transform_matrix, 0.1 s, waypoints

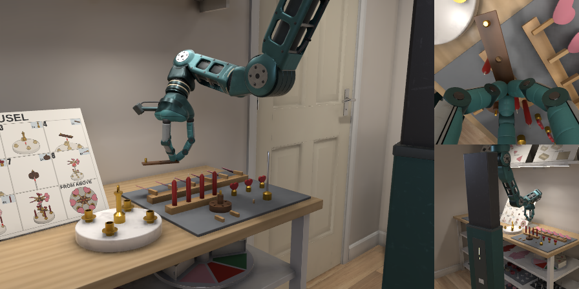R 475 27 952, 2 1 -100, 22 -98 0, 1, tips 0 -7 152, 8 5 152, -8 5 152. Base. Camera -190 739 1162, 59 -79 -18, -80 -60 0
matrix: 0.976 0.216 0.017 0.475 0.216 -0.976 0.008 0.027 0.019 -0.004 -1.000 0.952; gripper: 0.001; thumb: 0.000 -0.007 0.152; index: 0.008 0.005 0.152; middle: -0.008 0.005 0.152
base: 0.000 0.000 0.000

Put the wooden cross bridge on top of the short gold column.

matrix: 0.975 0.220 -0.020 0.476 0.220 -0.976 0.004 0.060 -0.019 -0.008 -1.000 0.958; gripper: 0.000; thumb: 0.000 0.000 0.148; index: -0.002 -0.001 0.146; middle: 0.001 -0.001 0.146
